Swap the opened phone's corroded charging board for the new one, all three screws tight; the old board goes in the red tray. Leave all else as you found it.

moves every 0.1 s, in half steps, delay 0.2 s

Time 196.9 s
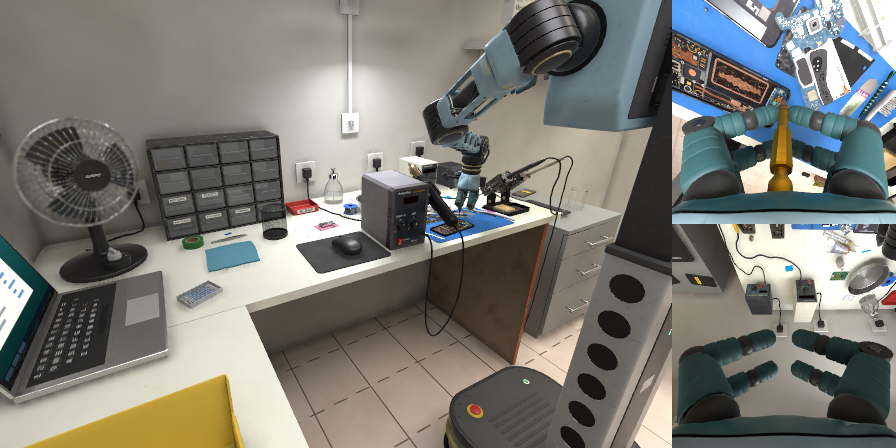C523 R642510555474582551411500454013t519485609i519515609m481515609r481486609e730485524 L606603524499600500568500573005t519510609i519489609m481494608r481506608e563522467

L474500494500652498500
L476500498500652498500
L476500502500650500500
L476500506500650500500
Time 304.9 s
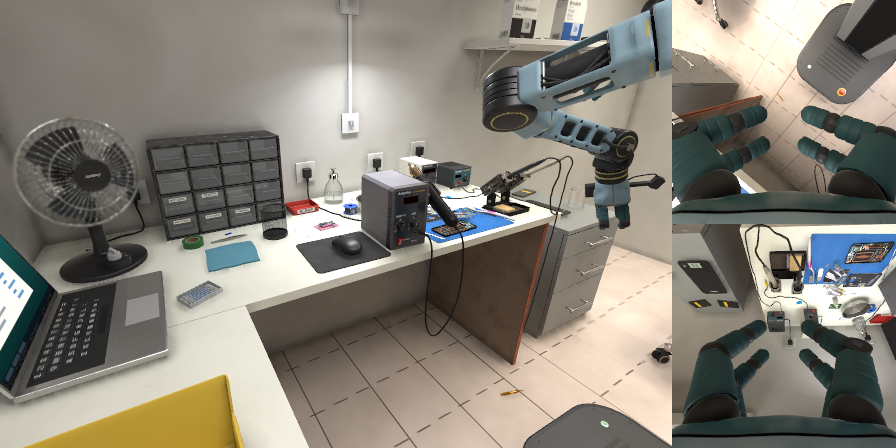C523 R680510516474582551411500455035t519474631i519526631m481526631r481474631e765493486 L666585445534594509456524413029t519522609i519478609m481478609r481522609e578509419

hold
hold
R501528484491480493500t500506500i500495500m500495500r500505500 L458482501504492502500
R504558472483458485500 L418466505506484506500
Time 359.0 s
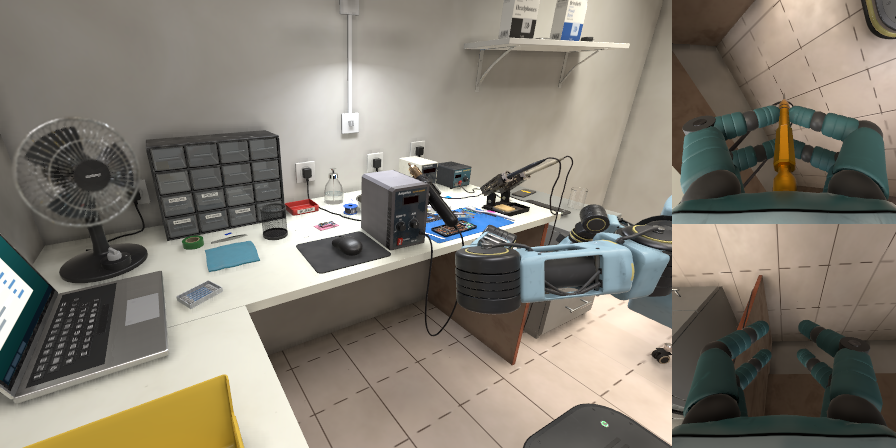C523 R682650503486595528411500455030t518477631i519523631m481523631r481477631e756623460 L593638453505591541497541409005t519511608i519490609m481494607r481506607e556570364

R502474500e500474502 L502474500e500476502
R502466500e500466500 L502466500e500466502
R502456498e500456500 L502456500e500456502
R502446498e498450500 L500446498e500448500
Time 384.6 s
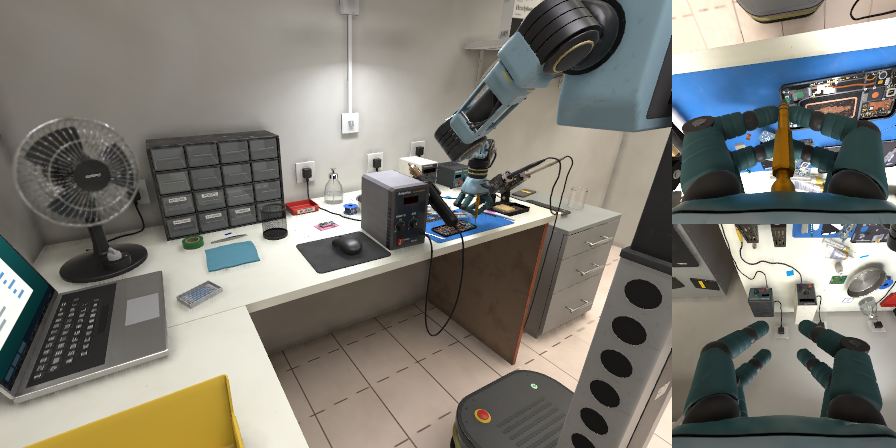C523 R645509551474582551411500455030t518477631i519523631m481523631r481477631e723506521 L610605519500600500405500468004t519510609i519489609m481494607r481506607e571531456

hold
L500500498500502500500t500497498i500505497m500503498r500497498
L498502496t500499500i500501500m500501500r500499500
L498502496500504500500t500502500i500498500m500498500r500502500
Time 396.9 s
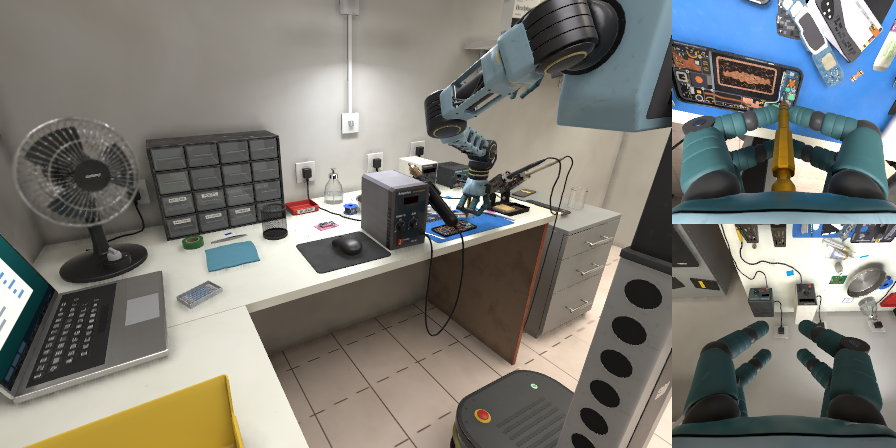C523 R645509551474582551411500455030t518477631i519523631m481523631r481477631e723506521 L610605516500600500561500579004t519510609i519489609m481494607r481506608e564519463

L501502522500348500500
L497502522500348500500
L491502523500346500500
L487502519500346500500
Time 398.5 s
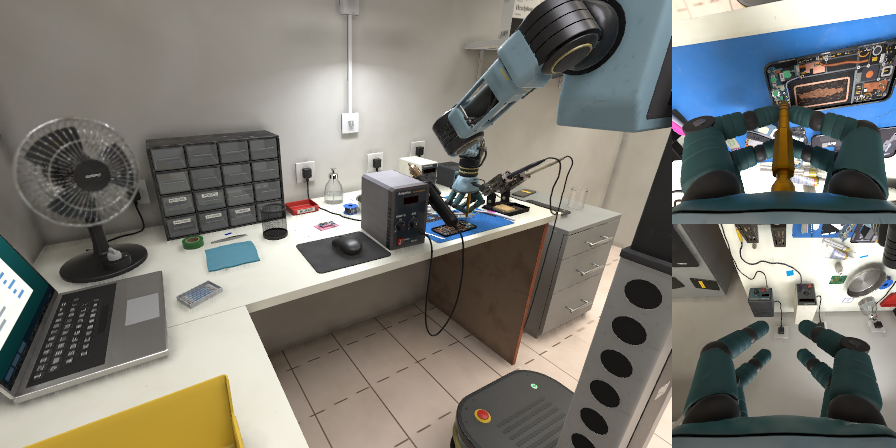C523 R645509551474582551411500455030t518477631i519523631m481523631r481477631e723506521 L605605523500600500405500468004t519510609i519490609m481494607r481506608e570528459

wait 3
L500500498t500497498i500505497m500503498r500497498
L498502496502502500500t500499500i500501500m500501500r500499500
Lt500502500i500498500m500498500r500502500
L500502496500512500500t500504500i500496500m500496500r500504500
L508502499500552500500t500505499i500496499m500495499r500505499
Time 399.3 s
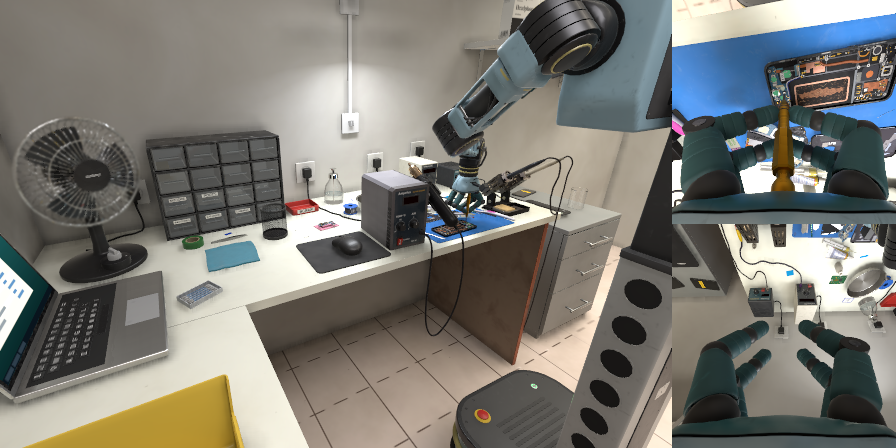C523 R645509551474582551411500455030t518477631i519523631m481523631r481477631e723506521 L605605523500600500405500468005t519510610i519489609m481494608r481506608e570528459

L516502499500598500500
L524502496500634500500t500501500i500499500m500496500r500504500
L526502492500650500500m500497501r500504501
L523502486500656500500m500497501
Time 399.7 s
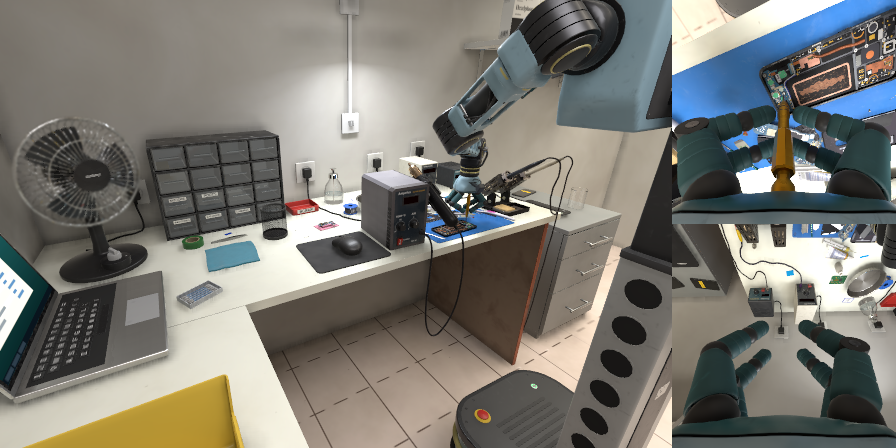C523 R645509551474582551411500455030t518477631i519523631m481523631r481477631e723506521 L607605523500600500400500508014t519515609i519485609m481489608r481511608e570526460

L521502483500658500500m500498501
L517502477500660500500
L512502473500660500500
L506502472500660498500
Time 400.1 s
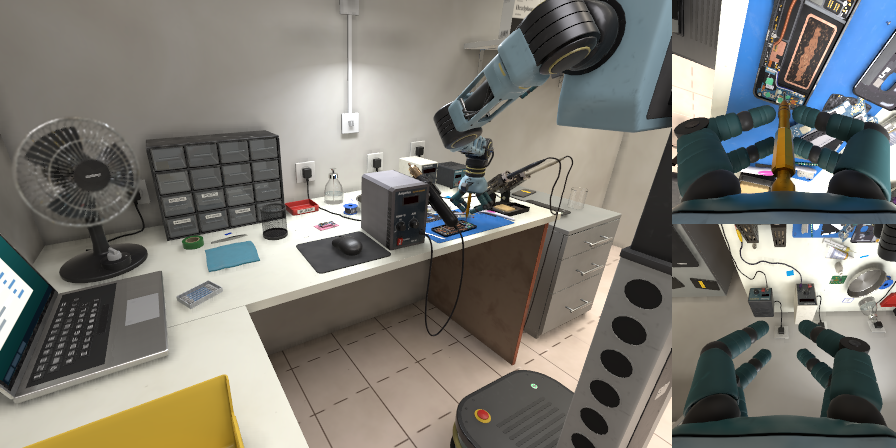C523 R645509551474582551411500455030t518477631i519523631m481523631r481477631e723506521 L610605521500600500441500580013t519515609i519485609m481486608r481514609e570524462

L500502470500660498500
L494502468500660498500
L488502471500660500500
L484502473500660500500
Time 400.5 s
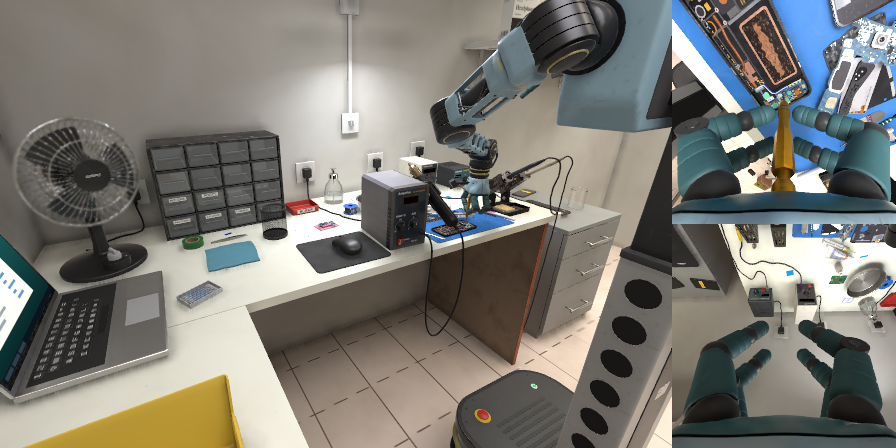C523 R645509551474582551411500455030t518477631i519523631m481523631r481477631e723506521 L611605517500600500523500597013t519515609i519485609m481486609r481514609e566521462

L478502477500660500500
L475502482498658500500
L473502486498650500500
L479502491498610500500
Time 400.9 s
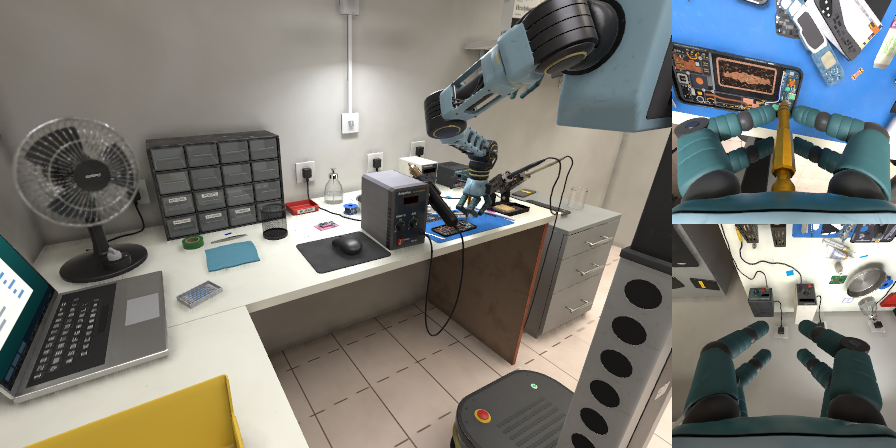C523 R645509551474582551411500455030t518477631i519523631m481523631r481477631e723506521 L609605514500600501584500554013t519515609i519485609m481486609r481514609e562519462

L488502495498566500500
hold
hold
hold
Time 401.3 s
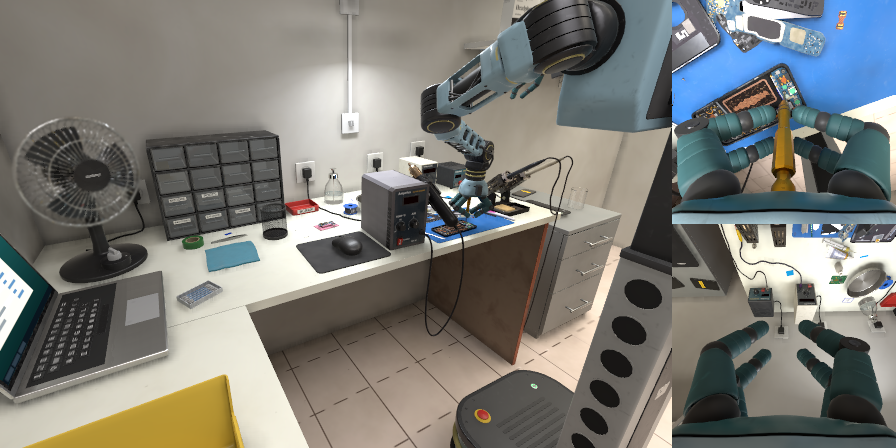C523 R645509551474582551411500455030t518477631i519523631m481523631r481477631e723506521 L606605513500600500600500498013t519515609i519485609m481486609r481514609e560515463

hold
L500502496500498498500t500495500i500505500m500505501r500496501
hold
L500502496500496500500t500495500i500505500m500505500r500495500
L498502498500496500500t500500499i500500499m500505500r500495500
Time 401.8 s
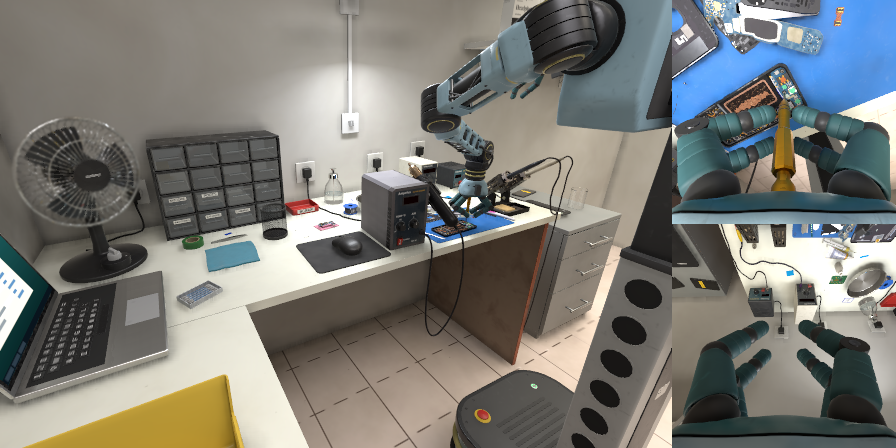C523 R645509551474582551411500455030t518477631i519523631m481523631r481477631e723506521 L606605513500600500600500498012t519514609i519486609m481486609r481514609e560515463

L498502498500496500500m500505500r500495500
L500502498500488500500t500501499i500500499m500505500r500495500
L508502499500448500500t500498499i500503499m500501499r500499499
L516502501498404500500t500496498i500506497m500503496r500497496
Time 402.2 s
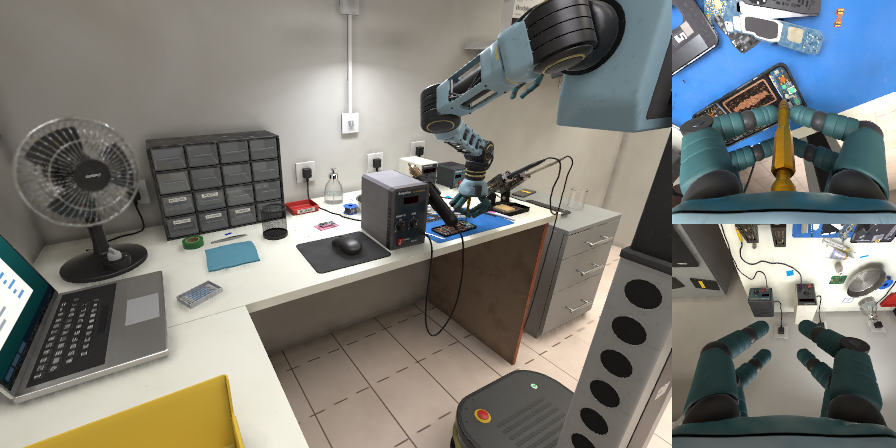C523 R645509551474582551411500455030t518477631i519523631m481523631r481477631e723506521 L606605513500600501600500500008t519512609i519487609m481493609r481508609e559516463

L520502505498366500500t500494497i500509495m500506494r500494494
L523502511500350500500m500506494
L519502515500344500500t500494497i500508495
L515502519500342500500
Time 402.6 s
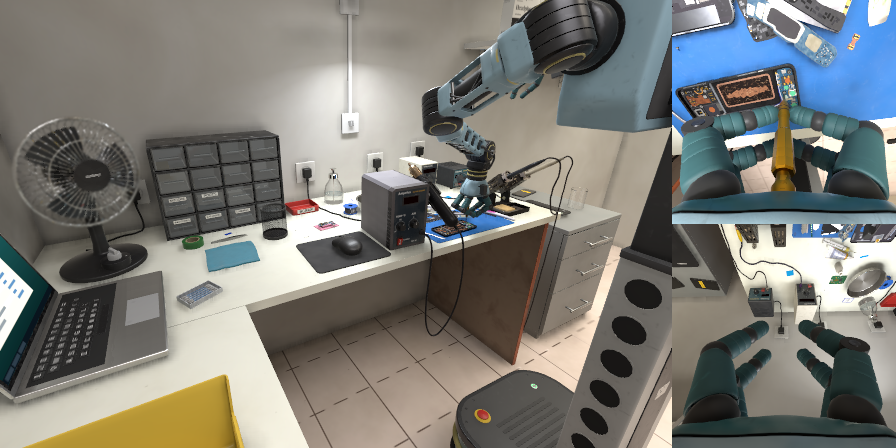C523 R645509551474582551411500455030t518477631i519523631m481523631r481477631e723506521 L608605514500600500592500538006t519511609i519489609m481494608r481506608e561517463

L510502523500340500500m500505496
L506502524500340500500
L500502524500340500500
L494502524500340500500
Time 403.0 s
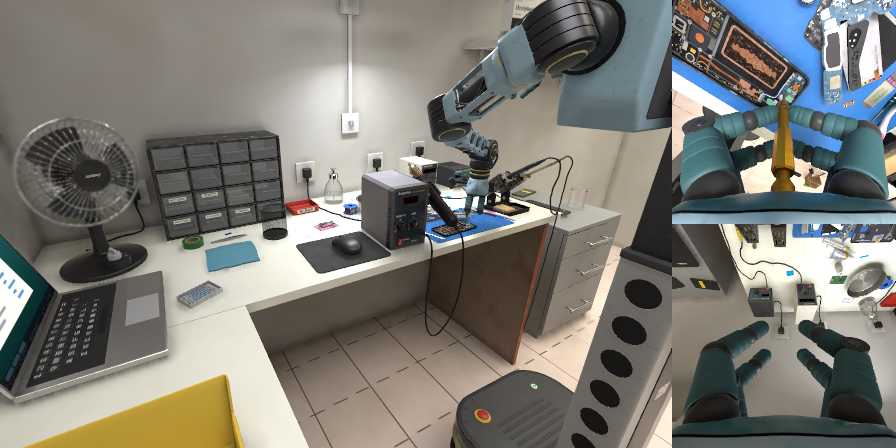C523 R645509551474582551411500455030t518477631i519523631m481523631r481477631e723506521 L611605517500600500522500598005t519510609i519489609m481495607r481506607e567522462

L487502521500340500500
L481502519500340500500
L477502514502340500500
L475502510502340500500
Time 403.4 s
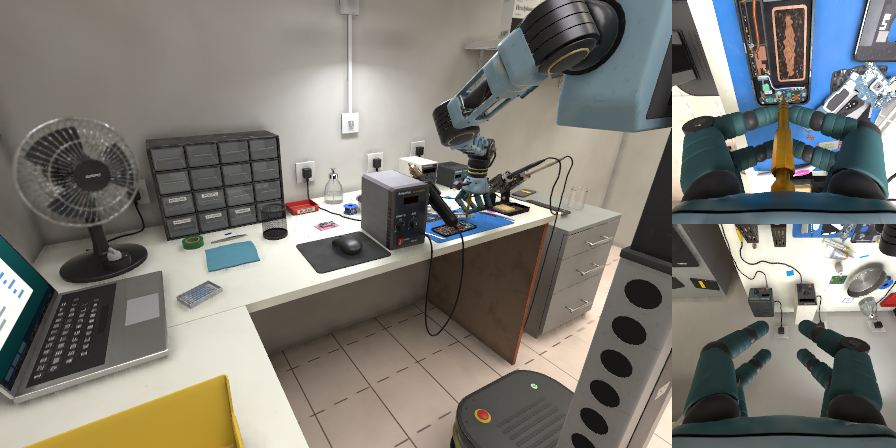C523 R645509551474582551411500455030t518477631i519523631m481523631r481477631e723506521 L610605522500600500440500580005t519510609i519489609m481495607r481506607e570524462

L472502504502342500500
L472502498500350500500
L480502497500388500500
L488502495
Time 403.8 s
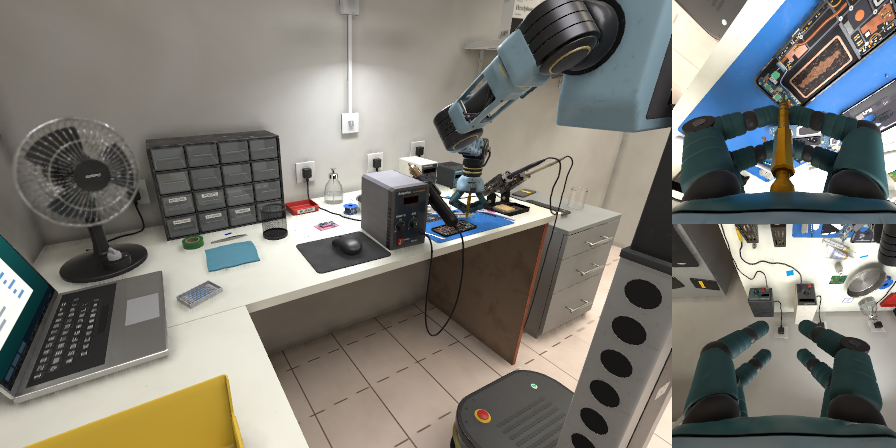C523 R645509551474582551411500455030t518477631i519523631m481523631r481477631e723506521 L607605524500600500401500517005t519510609i519489609m481495607r481506607e570526461

hold
hold
hold
hold
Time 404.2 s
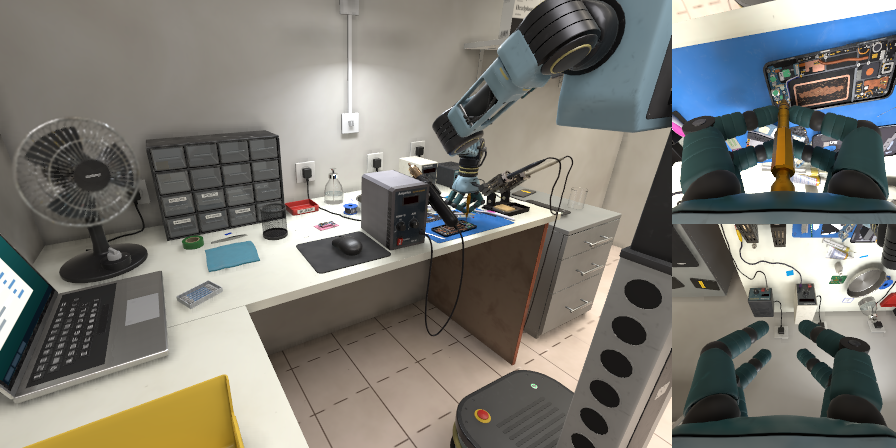C523 R645509551474582551411500455030t518477631i519523631m481523631r481477631e723506521 L605605523500600500405500469005t519510609i519489609m481495607r481506607e570527459

L500500498t500496497i500507495m500504497
L502498498502506500500r500496497
L508496499502546500500i500506496m500503498
L516494499500590500500t500496498r500497498
L522492497500626500500i500505497
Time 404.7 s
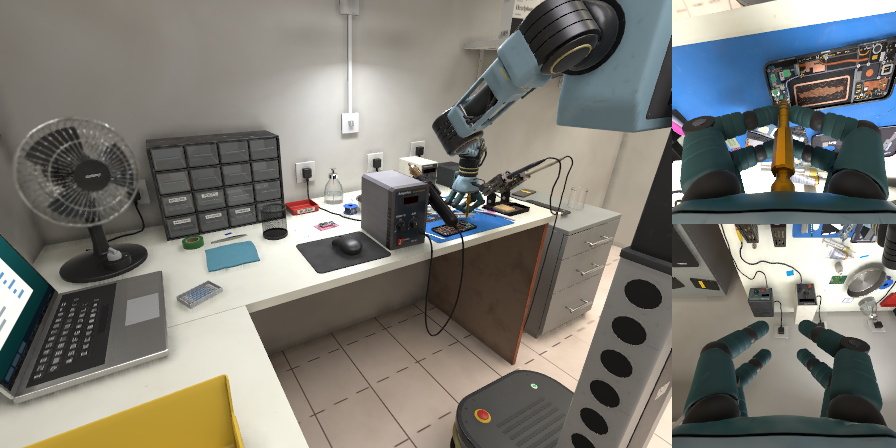C523 R645510551474582551411500455030t518477631i519523631m481523631r481477631e723506521 L605605524500600500404500473005t519510609i519489609m481494607r481506607e570527459

L526492494500644500500t500497498
L525492488500650500500m500503498
L523492484500652500500
L517492481500650500500
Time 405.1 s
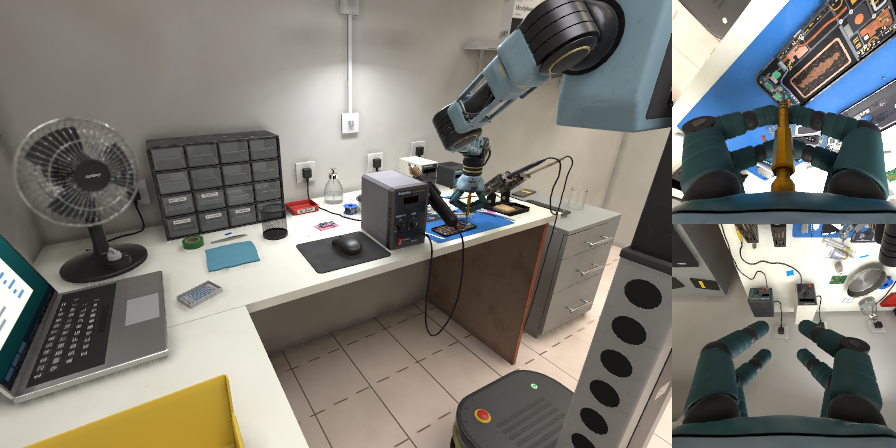C523 R645509551474582551411500455030t518477631i519523631m481523631r481477631e723506521 L609604523500600500410500544005t519510609i519489609m481494608r481506608e570524461

L513492481500650500500
L507494482498650500500
L503496482500652500500
L497498482500652500500
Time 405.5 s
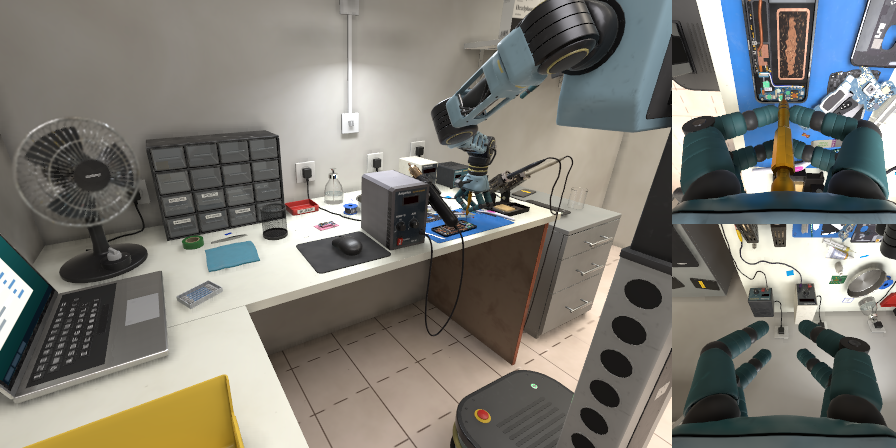C523 R645509551474582551411500455030t518477631i519523631m481523631r481477631e723506521 L611603521500600500462499592005t519510609i519489609m481494608r481506608e568522462

L491498483500652500500
L485498485500652500500
L479498487498652500500
L477498491498652500500
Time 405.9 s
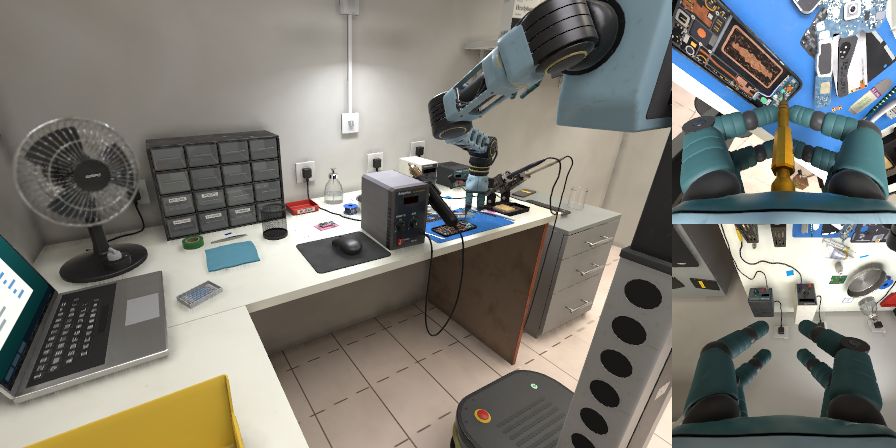C523 R645509551474582551411500455030t518477631i519523631m481523631r481477631e723506521 L610603518500600500552500585005t519510609i519489609m481494608r481506608e565519464

L472498498500652500500
L470498502500650498500
L468498508500652498500
L471500512500652500500
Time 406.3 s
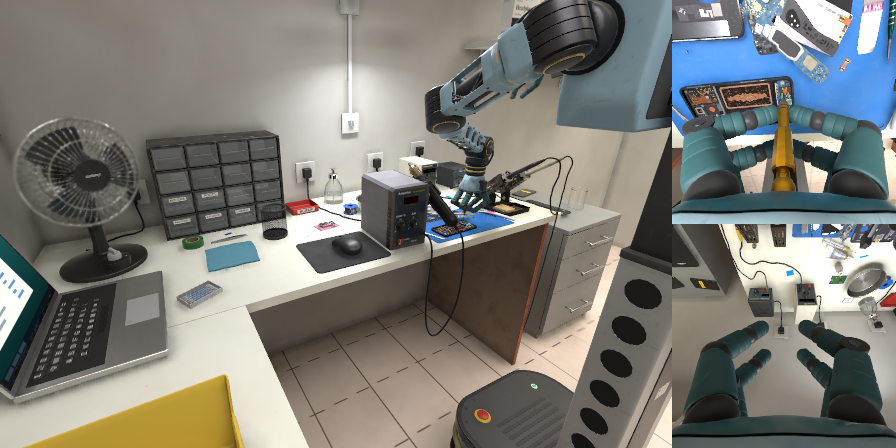C523 R645509551474582551411500455030t518477631i519523631m481523631r481477631e723506521 L606603518500600500598500519005t519510609i519489609m481494608r481506608e562515464

L471500518500652500500
L475502520500652500500
L477500522500652500500
L483502521502652500500
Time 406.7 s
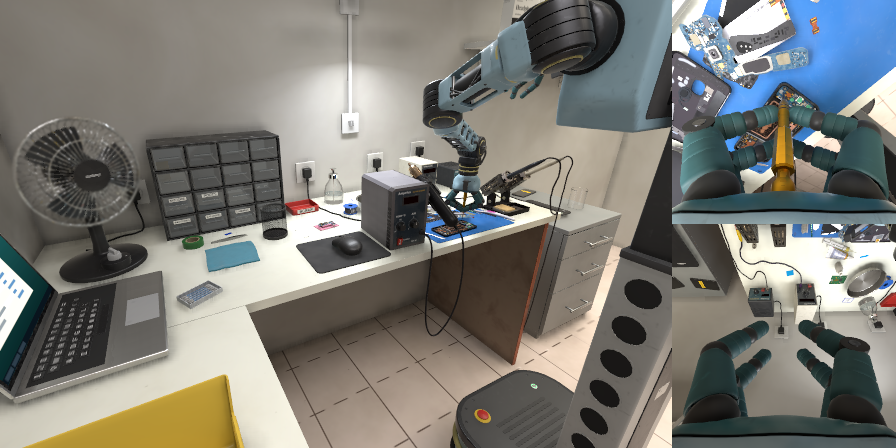C523 R645509551474582551411500455030t518477631i519523631m481523631r481477631e723506521 L602603521500600500580500440005t519510609i519489609m481494608r481506608e562513466

L487502523502652500500
L494502524502652500500
L500500524500644500500
L499500516500606500500
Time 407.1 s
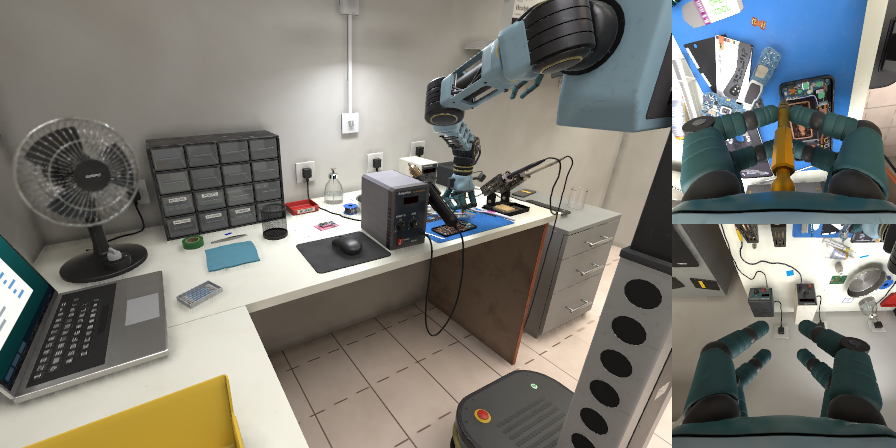C523 R645509551474582551411500455030t518477631i519523631m481523631r481477631e723506521 L600604524500600500520500402005t519510609i519489609m481494608r481506608e563512467

L501500508
hold
L500500498502508500500
hold
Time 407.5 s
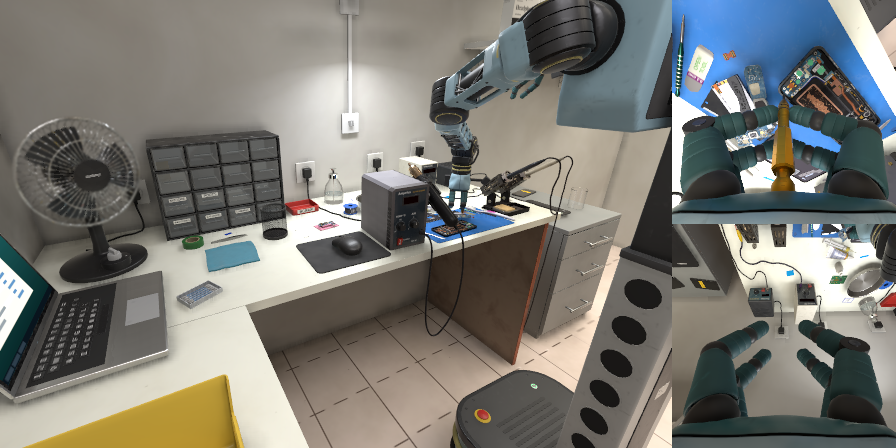C523 R645510551474582551411500455030t518477631i519523631m481523631r481477631e723506521 L600604527500600500466500406005t519510609i519489609m481494608r481506608e567512468

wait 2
L502500496
L502502496
L504502496
L502502496
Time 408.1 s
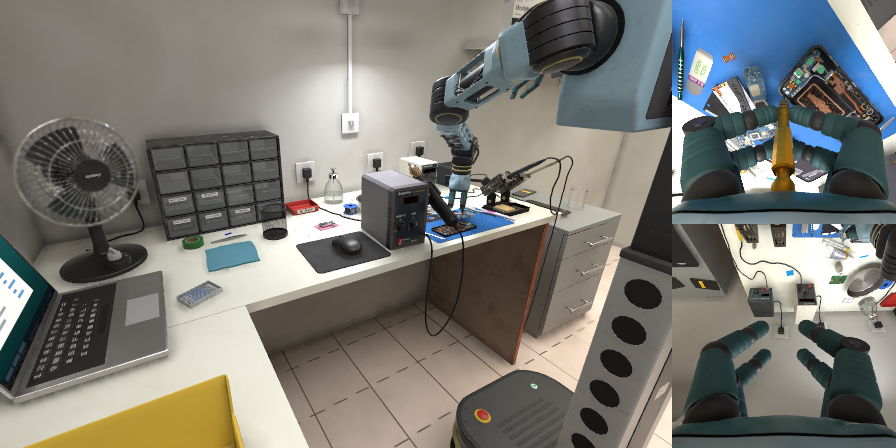C523 R645509551474582551411500455030t518477631i519523631m481523631r481477631e723506521 L600604527500600500464500407005t519510609i519489609m481494608r481506608e567512468

hold
hold
hold
L500496496
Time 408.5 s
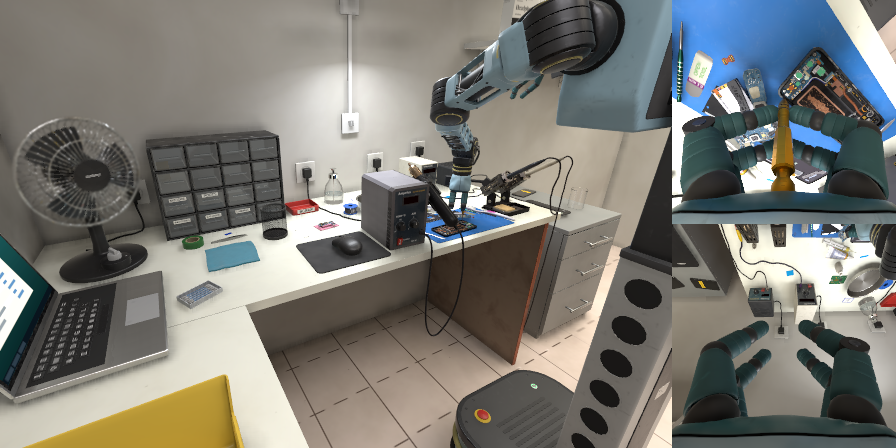C523 R645509551474582551411500455030t518477631i519523631m481523631r481477631e723506521 L600605527500600500464500407005t519510609i519489609m481494608r481506608e567512468

hold
L500496496
L500500496
hold
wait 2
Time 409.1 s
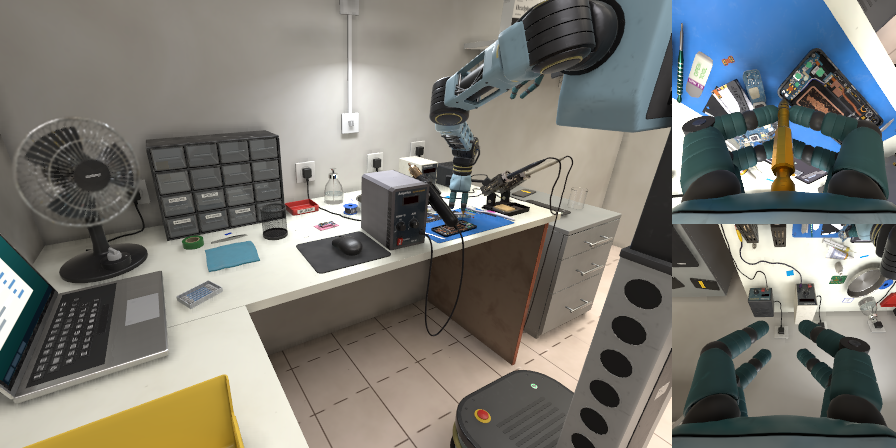C523 R645509551474582551411500455030t518477631i519523631m481523631r481477631e723506521 L601605526500600500464500407005t519510609i519489609m481494608r481506608e567512468

L500500498
L500502498
hold
L500504496
hold
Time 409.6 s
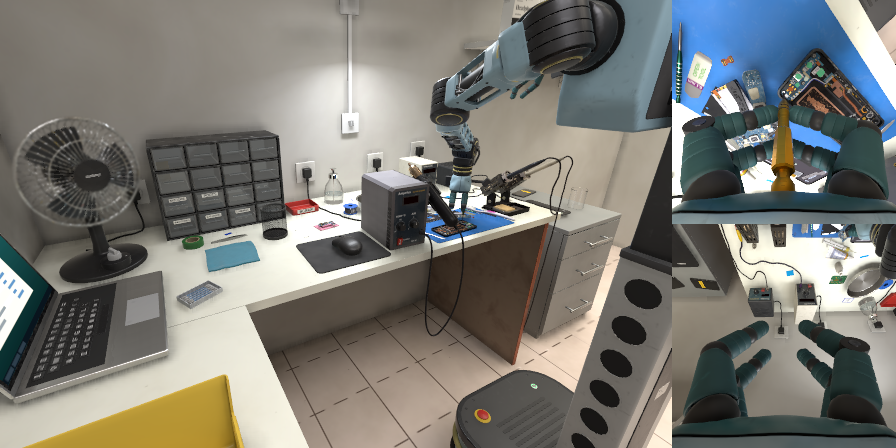C523 R645509551474582551411500455030t518477631i519523631m481523631r481477631e723506521 L601605527500600500464500407005t519510609i519489609m481494608r481506608e567512468

hold
hold
L497502488500454500500t500495497i500507495m500505497r500495497
L497502480500408500500i500508494m500505496r500495496
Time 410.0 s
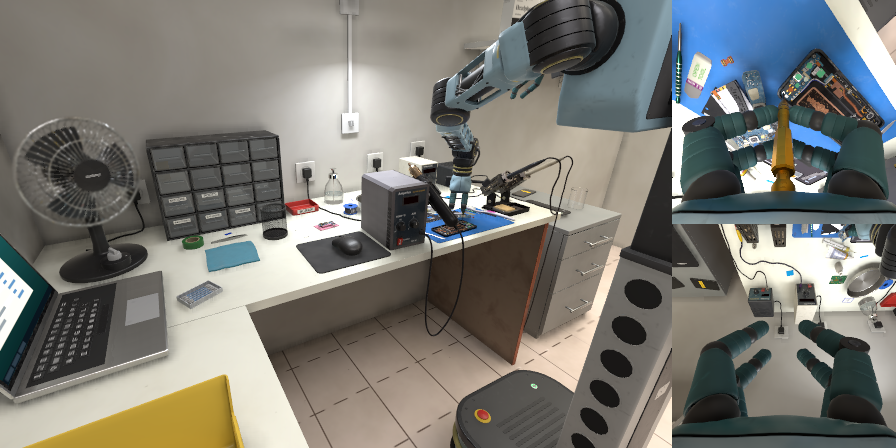C523 R645509551474582551411500455030t518477631i519523631m481523631r481477631e723506521 L601605526500600500464501407005t519510609i519489609m481494608r481506608e567512468

L500502474500370500500i500509494m500506496r500494496
L502502472498354500500
L508502471498348500500
L512502473500346500500
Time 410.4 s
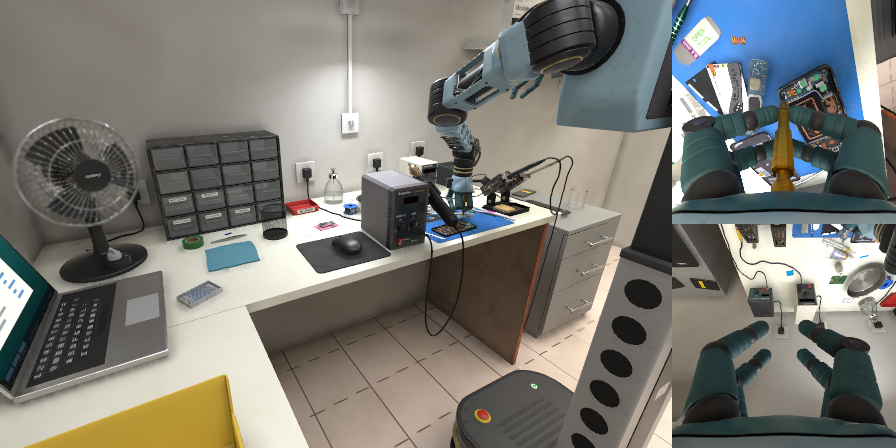C523 R645509551474582551411500455030t518477631i519523631m481523631r481477631e723506521 L601605524500600500519500402004t519510609i519489609m481495607r481506607e565513467

L517502477500346500500
L521502483500348500500
L523502486500348500500
L526502492500346500500
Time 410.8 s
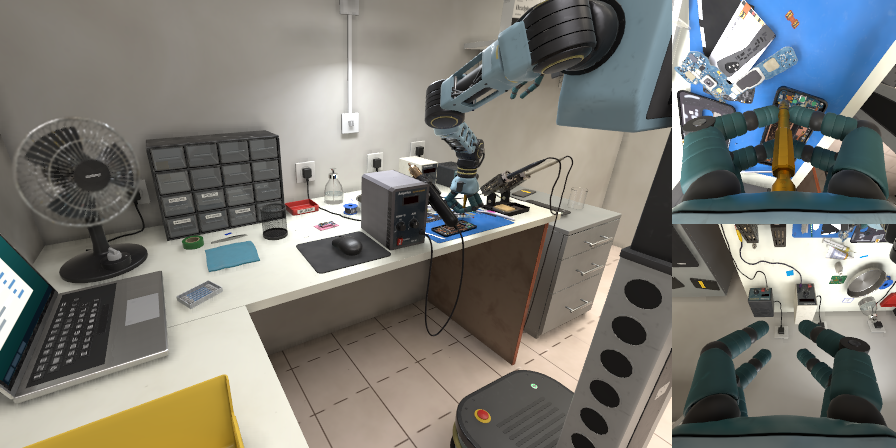C523 R645509551474582551411500455030t518477631i519523631m481523631r481477631e723506521 L603605520500600500586500448004t519510609i519490609m481495607r481506607e563514466

L526502498500346500500
L524502502500346500500
L523502509500346500500
L521502513500346500500
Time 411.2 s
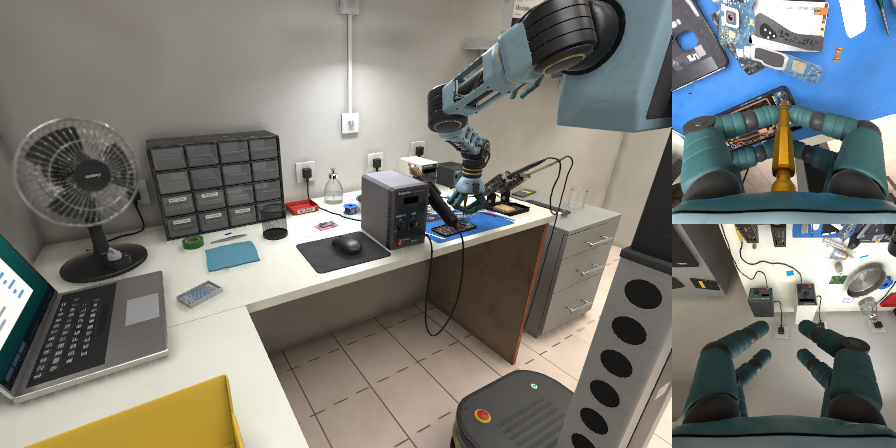C523 R645509551474582551411500455030t518477631i519523631m481523631r481477631e723506521 L607605520500600500598500518004t519510609i519490609m481495607r481506607e564516465

L517502517500346500500
L513502519500346500500
L507502522500346500500e534520498
L502502524500346500500
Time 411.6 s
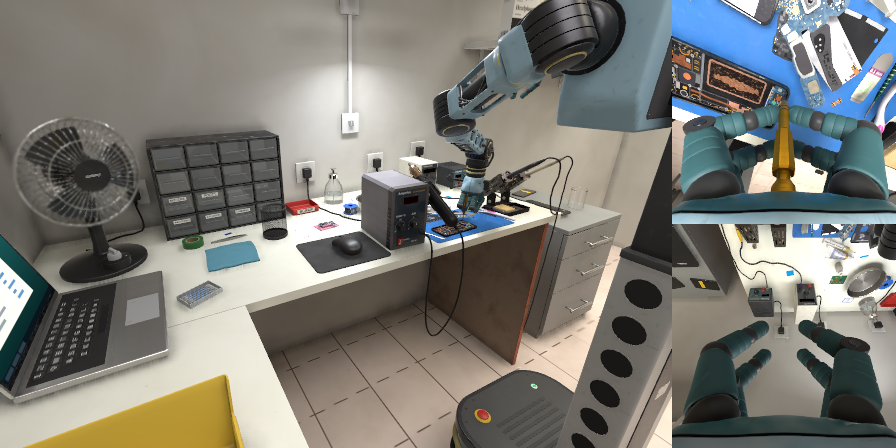C523 R645509551474582551411500455030t518477631i519523631m481523631r481477631e723506521 L610605522500600500553500585004t519510609i519490609m481495607r481506607e569518465

L495502522502346500500
L489502523502346500500
L485502519502346500500
L481502517500346500500
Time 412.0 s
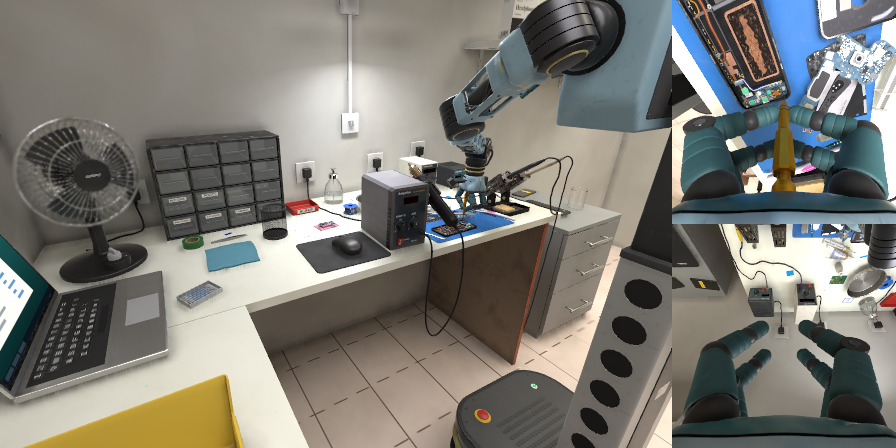C523 R645509551474582551411500455030t518477631i519523631m481523631r481477631e723506521 L611605526500600500473500596004t519510609i519490609m481495607r481506607e574521465

L477502512500348500500
L474502508500348500500
L472502504502346500500
L472502498502354500500
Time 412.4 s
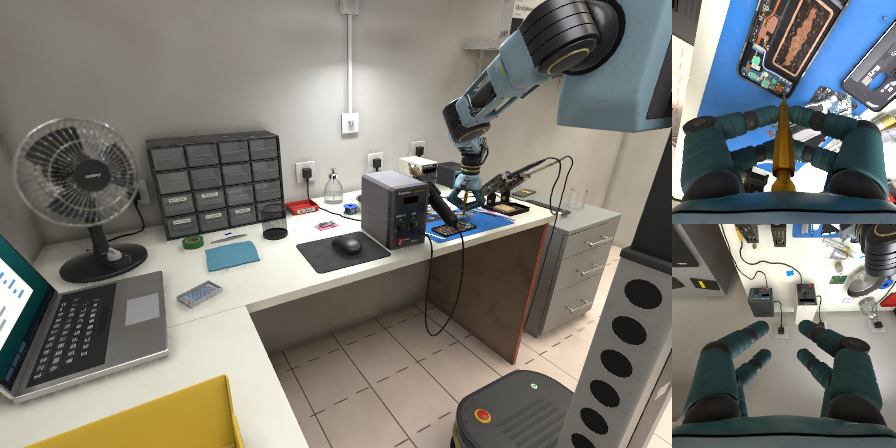C523 R645509551474582551411500455030t518477631i519523631m481523631r481477631e723506521 L607605529500600499406500535004t519510609i519490609m481495607r481506607e576522465

L480502495502392500500
hold
L494502496500474500500
hold
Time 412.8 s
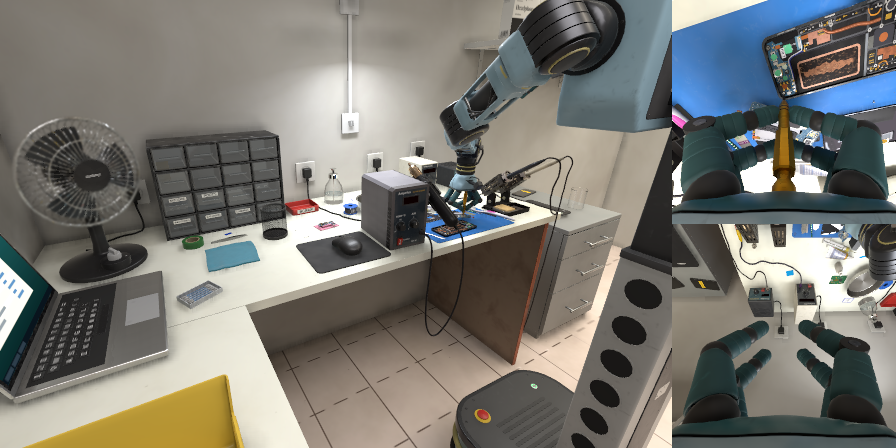C523 R645509551474582551411500455030t518477631i519523631m481523631r481477631e723506521 L604605530500600500403500475004t519510609i519490609m481495607r481506607e575523464

hold
hold
L500498498
hold
hold
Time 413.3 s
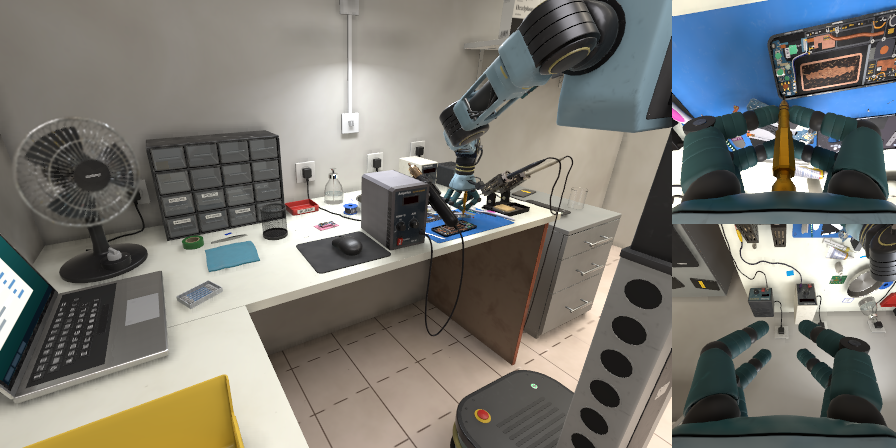C523 R645509551474582551411500455030t518477631i519523631m481523631r481477631e723506521 L604605530500600500405500468004t519510609i519490609m481495607r481506607e575523464

hold
L498500496t500496497i500506496m500504497r500496497
L498502496502502500500t500499499i500502499m500501499r500499499
Lt500501500i500499500m500499500r500501500
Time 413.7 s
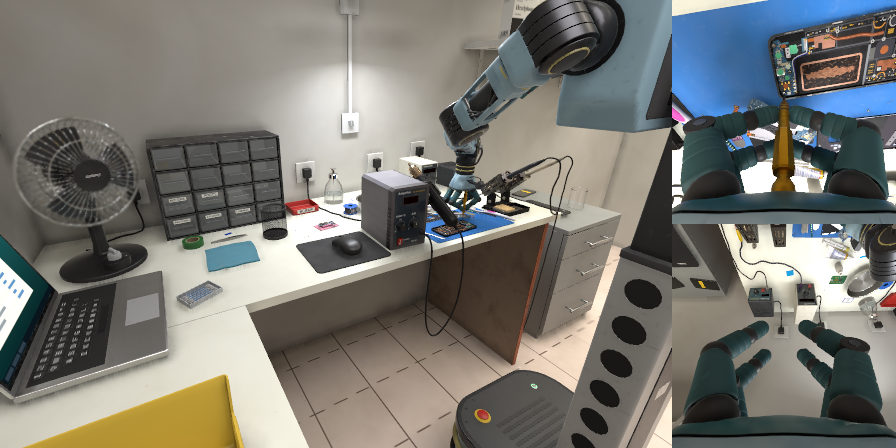C523 R645509551474582551411500455030t518477631i519523631m481523631r481477631e723506521 L604605530500600500405500468004t519510609i519490609m481495607r481506607e575523464

L500502498500512500500t500504500i500497500m500496500r500504500
L508502499500550500500t500505500i500496500m500495500r500505500
L516502499500596500500
L522502497500634500500t500501500m500497500r500503500
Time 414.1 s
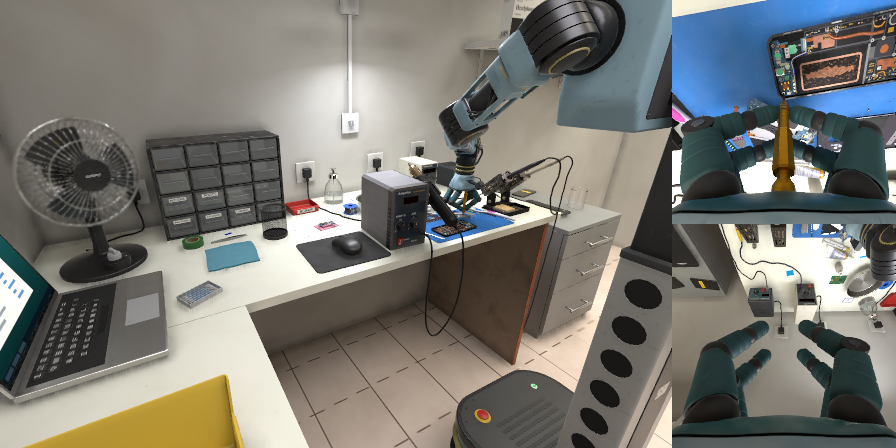C523 R645509551474582551411500455030t518477631i519523631m481523631r481477631e723506521 L604605530500600500404500472009t519513609i519487610m481492608r481508608e575523464

L524502492500652500500i500500499m500496501r500503501
L521502487502658500500r500503501
L521502483502658500500m500497501
L517502477502658500500
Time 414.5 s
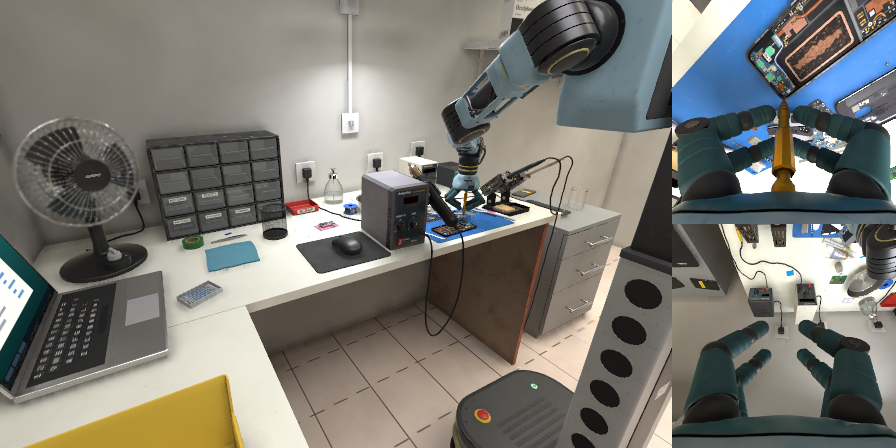C523 R645509551474582551411500455030t518477631i519523631m481523631r481477631e723506521 L607605530500600500404500529014t519515609i519485609m481489608r481512608e576522465

L512502473500660500500
L506502472500660500500
L502502470500660500500
L496502470500660500500
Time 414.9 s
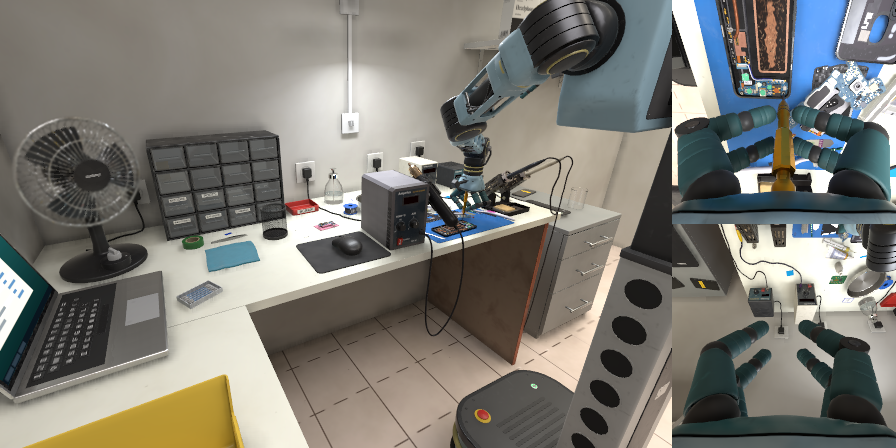C523 R645509551474582551411500455030t518477631i519523631m481523631r481477631e723506521 L610605527500600500459500591013t519515609i519486609m481486609r481514609e574521465

L490502471500660500500
L484502473500660500500
L478502477498658500500
L477502481498658500500
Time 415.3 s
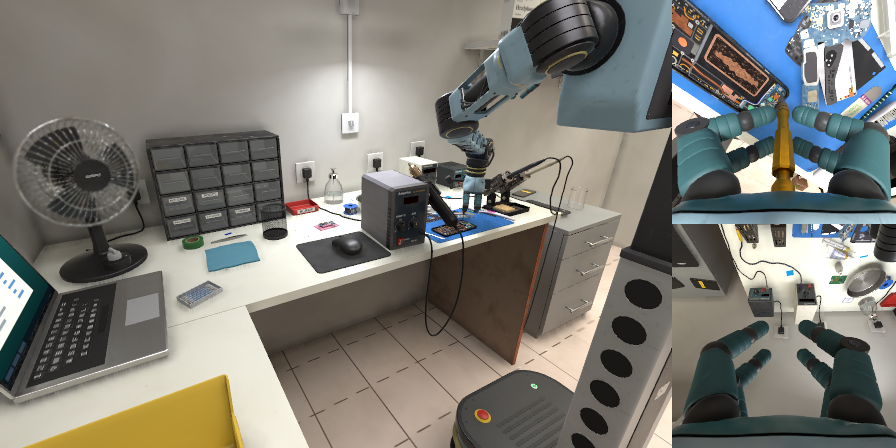C523 R645509551474582551411500455030t518477631i519523631m481523631r481477631e723506521 L610605522500600501553500585013t519515609i519486609m481486609r481514609e568519465

L473502486498652500500
L479502489498612500500
hold
hold
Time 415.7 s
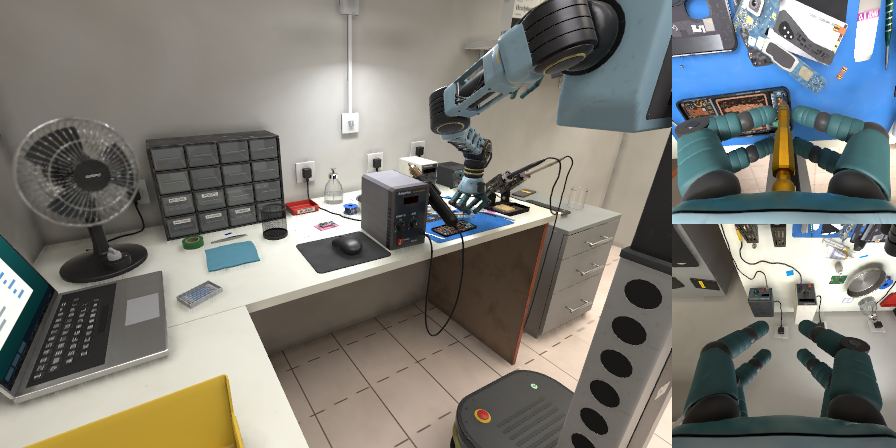C523 R645509551474582551411500455030t518477631i519523631m481523631r481477631e723506521 L607605520500600500599500516013t519515609i519486609m481486609r481514609e564516465

L498502498500508498500
L498502498
hold
hold
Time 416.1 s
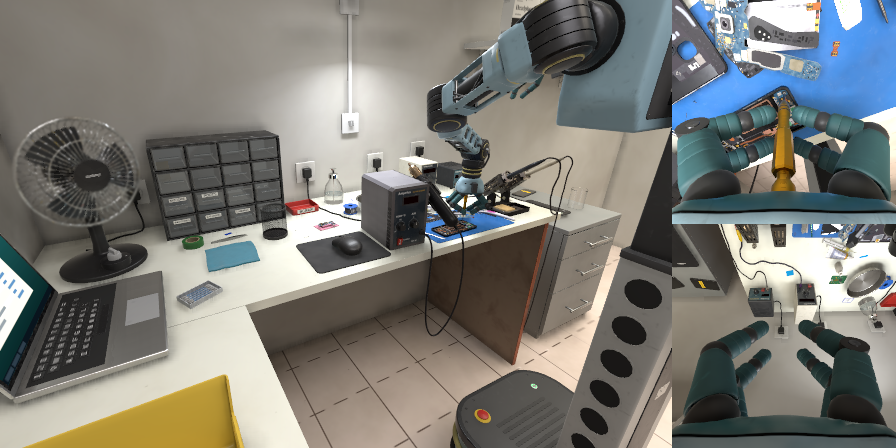C523 R645509551474582551411500455030t518477631i519523631m481523631r481477631e723506521 L606605520500600500600500498013t519515609i519486609m481486609r481514609e564516465

Lt500495500i500505500m500505500r500496500
L500502496498498500500
Lt500495500r500495500
L500502496500496500500t500500499i500499500m500505500r500495500
